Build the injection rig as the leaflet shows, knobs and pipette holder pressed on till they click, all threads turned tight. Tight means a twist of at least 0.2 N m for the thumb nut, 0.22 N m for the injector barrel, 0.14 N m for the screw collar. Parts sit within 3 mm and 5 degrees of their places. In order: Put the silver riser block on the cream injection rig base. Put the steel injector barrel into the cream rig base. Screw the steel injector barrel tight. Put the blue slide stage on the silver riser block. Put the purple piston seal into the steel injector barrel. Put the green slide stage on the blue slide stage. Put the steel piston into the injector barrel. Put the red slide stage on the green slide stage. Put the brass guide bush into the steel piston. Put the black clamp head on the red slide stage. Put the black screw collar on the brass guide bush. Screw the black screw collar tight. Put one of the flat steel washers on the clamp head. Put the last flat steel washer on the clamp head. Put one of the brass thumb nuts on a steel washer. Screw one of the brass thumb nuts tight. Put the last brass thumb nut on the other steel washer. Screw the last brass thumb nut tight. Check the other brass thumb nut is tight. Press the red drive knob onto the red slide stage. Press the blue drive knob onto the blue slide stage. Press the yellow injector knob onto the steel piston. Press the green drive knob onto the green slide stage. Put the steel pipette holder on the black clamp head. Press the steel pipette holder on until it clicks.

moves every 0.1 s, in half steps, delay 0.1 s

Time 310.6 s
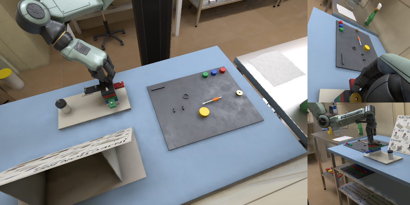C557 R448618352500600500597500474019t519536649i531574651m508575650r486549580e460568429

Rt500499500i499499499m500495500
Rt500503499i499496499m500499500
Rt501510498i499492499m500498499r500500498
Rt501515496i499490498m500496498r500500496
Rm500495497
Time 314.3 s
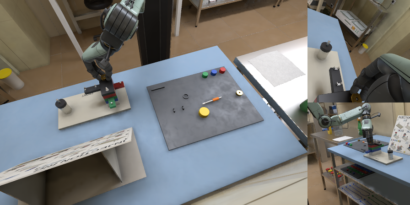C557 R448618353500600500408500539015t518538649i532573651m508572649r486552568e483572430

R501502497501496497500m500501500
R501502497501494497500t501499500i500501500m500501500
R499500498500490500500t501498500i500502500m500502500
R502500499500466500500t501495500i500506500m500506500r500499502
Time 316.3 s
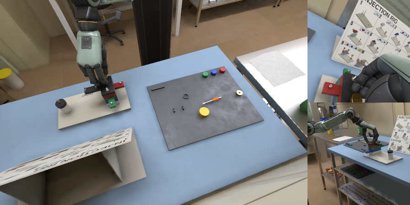C557 R448618353499600500504500400029t520532649i531580650m508580650r486549579e478579458

R497500499501432497500
R500500500502430499500
R500500500502424499500
R499500498502418499500
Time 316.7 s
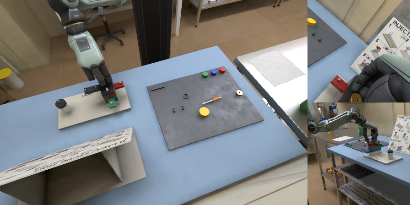C557 R448618353499600500554500416029t520532649i531580650m508580650r486549580e470576446

R499500498502414499500
R499500498502412499500
R499498498502428499500
R500498500504464498500
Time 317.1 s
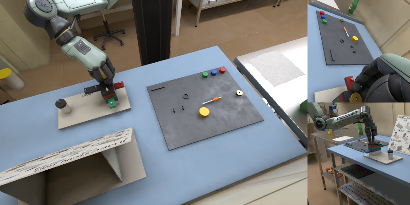C557 R448618352500600499594500466029t520532649i531580650m508580650r486549580e461569430

hold
hold
R501498502500500500500
R500500500
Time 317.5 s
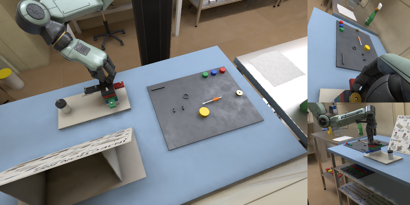C557 R448618352500600500597500475029t520532649i531580650m508580650r486549580e460568429

hold
Rt500503500i500497500m500497500
Rt500505500i500496500m500495500
Rt500505500i500495500m500495500
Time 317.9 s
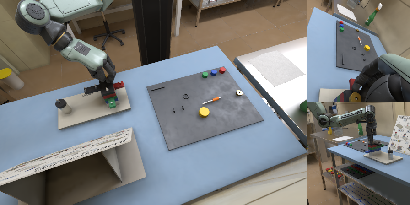C557 R448618352500600500597500475026t520534649i531578650m508579650r486549580e460568429

Rt500505500i500495500m500495500
Rt499500500i500495500m500495500
Rt500499500i499500500m500495500
Rt500505499i499498499m500499499
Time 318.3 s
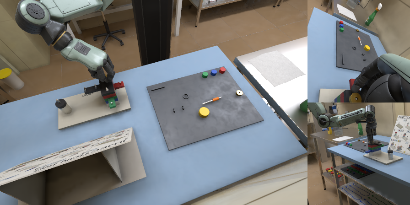C557 R448618352500600500597500475019t520536649i531575650m508573651r486549580e460568429

Rt501513497i499495499m500497498r500500497
Rt501515496i499494498m500496497r500500496
Ri499494498
R500500500500518500500t501513496i499493498m499494498r500500497
R502500499500556500500r500500497
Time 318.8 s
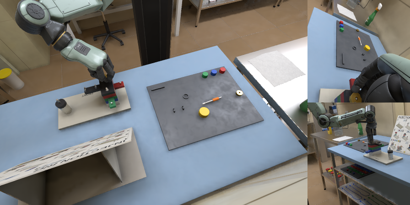C557 R448618352500600500596500473016t520539649i531574650m508573649r486549576e460569430

R503500501500582500500i498492498r500500497
R503500501500586500500t501515496i498491498r500501497
R503500501498584501500t502517495i498491497m500494497r500501497
R502500499498578501500t503519494i498490497r500501497
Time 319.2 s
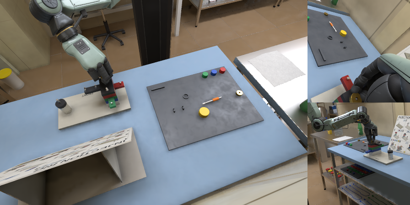C557 R448618353501600501565500424015t518538649i531573650m507572649r486549572e470576446

R502500499498572501500i498491497r500501497
R502500499501570502500
R502500499501568502500r500501498
R502500499499562503500
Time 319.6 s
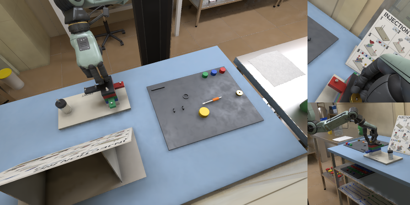C557 R448618353501600501514501401014t518539648i531573650m508572649r486550568e478579457

R502500499499560503500
R502500499498560501500
R501500497498558501500
R501500497501558502500
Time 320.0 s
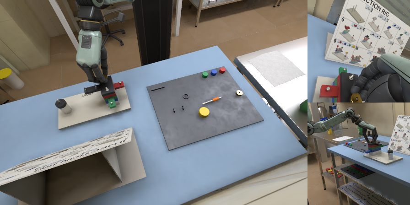C557 R448618353501600500468500405014t518539648i531573650m508572649r486551567e482580462

R501500497501560502500
R501500497501560502500
R501500497501560502500t505519495i498491497m500494498r500501500
R501500497503564501500
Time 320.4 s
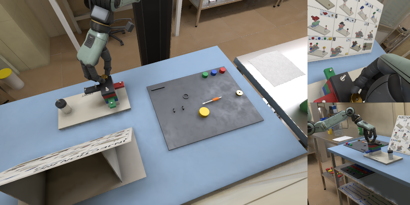C557 R448618353500600500429500429014t518539648i531573650m508572649r486551567e482579459

R501500497502566499500
R500502496502570499500
R500502496503576501500
R500502496503580501500
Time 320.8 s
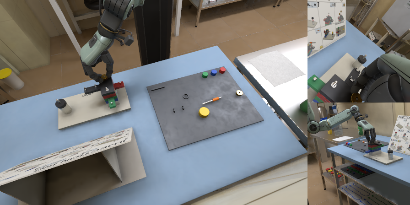C557 R448618353501600499403501475015t518539649i531573650m508572649r486552567e483577447

R500502496503584501500
R500500496503584501500
R500500496502556499500
R498500496502522499500
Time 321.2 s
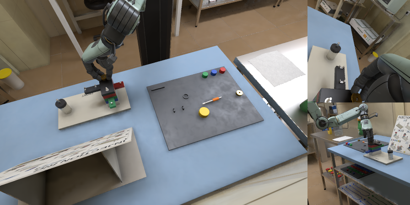C557 R448618353500600499406500535014t518539649i531573650m508572650r486552567e483572431

hold
hold
R499502498502498499500t503511497i499494498m500496498
R499502498502496499500t500502500i500499500m500499500
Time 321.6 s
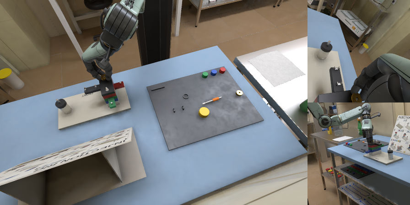C557 R448618353500600500408500539015t518539649i531573650m508572650r486552567e482572430

R499500498500496500500t500499500i500501500m500501500
R499500498500496500500
R501502497500494500500t500500499i500501500m500501500
R501502497500486500500t500500499i500501500m500501500
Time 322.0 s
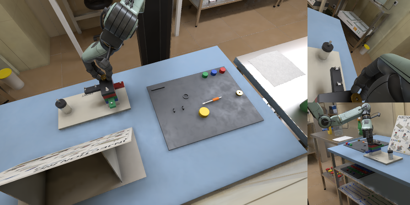C557 R448618353500600500407500536018t517537649i531575650m507574650r486552567e483572431

R499500498500458500500t500496500i500504500m500504500
R500500500500428500500t501493500i500506500m501507500r500498505
R501500502500418500500t502495500i500504500m501507500r500497508
R499500503498420501500t502498500m501504500r500497508
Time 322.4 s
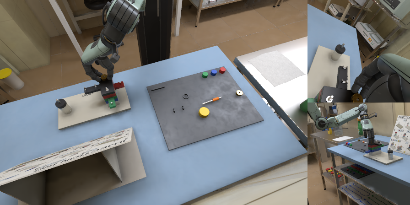C557 R448618352500600501400500498028t518532649i531580650m508579650r486550570e483576444

R499500503498424501500t501501500m501500500r500499506
R499502503498428501500m500498500r500500504
R498502501497434499500r500500503
R499500503499438498500
